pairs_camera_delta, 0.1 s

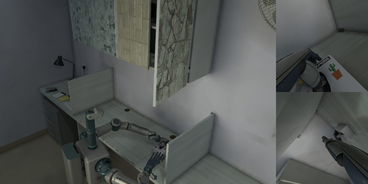R 155 474 1915, 29 -96 -6, 44 7 89, 26, tips 55 104 74, 27 140 92, 4 151 96, -17 142 92, -40 121 80. L 263 520 2269, 22 91 35, -81 38 -46, 29, tips 17 -27 121, 21 -86 123, 4 -55 123, -12 -62 119, -28 -65 108. Camera 1517, 1 -89 -46

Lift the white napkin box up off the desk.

R: position x=+1 y=+0 z=+1 rotation rx=+0.0 ry=+0.0 rz=+0.0 grip=-1 thumb thumb_x=+1 thumb_y=+0 thumb_z=+0 index index_x=+0 index_y=+0 index_z=+0 middle middle_x=+0 middle_y=+0 middle_z=+0 ring ring_x=+0 ring_y=+0 ring_z=+0 little little_x=+0 little_y=+0 little_z=+0 | L: position x=+0 y=+3 z=+3 rotation rx=+0.0 ry=-0.1 rz=+0.0 grip=-17 thumb thumb_x=+0 thumb_y=-12 thumb_z=-3 index index_x=-1 index_y=+6 index_z=+1 middle middle_x=+0 middle_y=+4 middle_z=-1 ring ring_x=+0 ring_y=-4 ring_z=-1 little little_x=+0 little_y=-4 little_z=+0
